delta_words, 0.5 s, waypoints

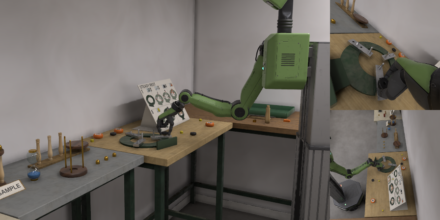R 3 497 2011, 0 100 0, -97 0 25, 16, tips 15 25 125, 15 69 125, 6 44 69, -10 42 61. Base. Camera 537, 0 18 98, 100 -1 0

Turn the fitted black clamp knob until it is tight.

R up 2 tipaway 0 open 1t484501500i516499500m500500500r500500499 B500500500
